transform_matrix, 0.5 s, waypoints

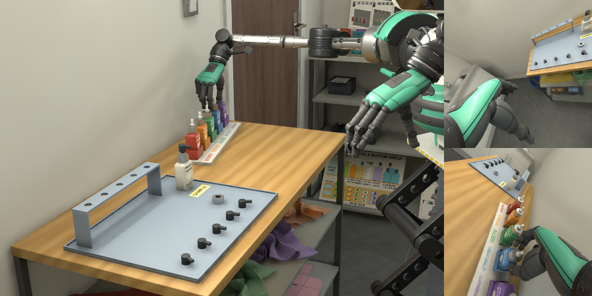R 541 -551 104, 0 0 -100, 66 75 0, 38, tips 15 20 125, 24 73 125, 7 73 125, -10 41 66, -22 39 60. L 371 363 274, 0 0 -100, -100 0 0, 96, tips 15 12 123, 21 -106 124, 4 -106 125, -13 -107 122, -28 -104 102. Base. Camera 797 1288 636, -14 -93 -34, -99 16 -3
right matrix: -0.754 0.657 -0.003 0.541 0.657 0.754 -0.001 -0.551 0.001 -0.003 -1.000 0.104; gripper: 0.038; thumb: 0.015 0.020 0.125; index: 0.024 0.073 0.125; middle: 0.007 0.073 0.125; ring: -0.010 0.041 0.066; little: -0.022 0.039 0.060
left matrix: -0.001 -1.000 -0.001 0.371 -1.000 0.001 0.000 0.363 0.000 0.001 -1.000 0.274; gripper: 0.096; thumb: 0.015 0.012 0.123; index: 0.021 -0.106 0.124; middle: 0.004 -0.106 0.125; ring: -0.013 -0.107 0.122; little: -0.028 -0.104 0.102
base: 0.000 0.000 0.000

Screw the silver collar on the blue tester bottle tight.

right matrix: -0.754 0.657 -0.007 0.540 0.657 0.754 -0.005 -0.551 0.002 -0.008 -1.000 0.104; gripper: 0.028; thumb: 0.015 0.025 0.125; index: 0.024 0.068 0.125; middle: 0.007 0.069 0.125; ring: -0.010 0.041 0.065; little: -0.022 0.039 0.059
left matrix: -0.001 -1.000 -0.001 0.370 -1.000 0.001 -0.001 0.364 0.001 0.001 -1.000 0.274
